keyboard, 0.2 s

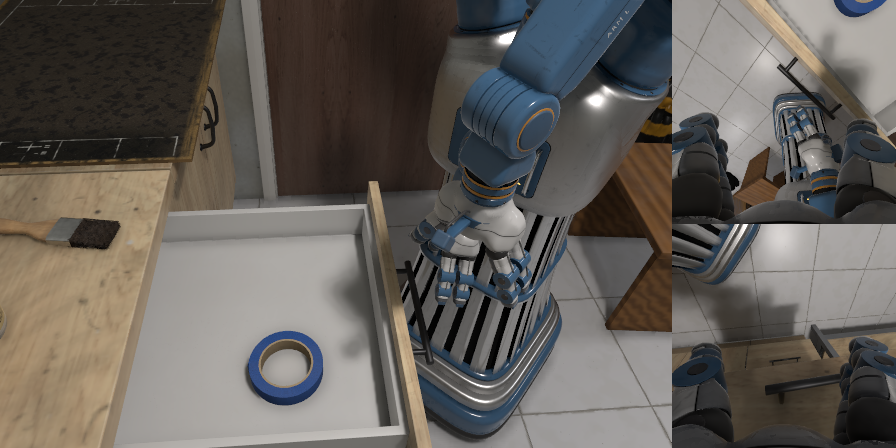R 196 669 572, -18 97 -18, 2 -18 -98, 115, tips 0 -72 116, 15 70 117, -15 70 117. L 175 491 434, 0 100 0, -76 0 65, 115, tips 0 72 116, 15 -71 117, -15 -71 117. Camera 712, 1 70 71, 100 -1 0

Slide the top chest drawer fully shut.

R> a9 f21 s5 k1 e3
